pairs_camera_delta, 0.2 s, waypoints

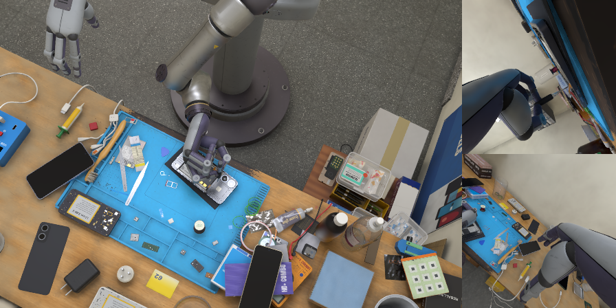R -315 -229 1018, -7 37 93, -28 89 -37, 106, tips 16 -12 136, 28 115 137, 6 116 138, -18 116 134. L -20 49 1126, 72 67 -20, 68 -63 37, 0, tips 18 -40 113, 24 -61 114, 6 -32 78, -11 -28 71. Camera 1154, 7 -37 -93

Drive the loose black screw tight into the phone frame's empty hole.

R: position x=+0 y=+0 z=+0 | L: position x=+0 y=+0 z=+1 grip=+1 thumb thumb_x=+0 thumb_y=-9 thumb_z=-8 index index_x=-1 index_y=+7 index_z=-4 middle middle_x=+0 middle_y=+0 middle_z=+1 ring ring_x=+0 ring_y=+0 ring_z=+0
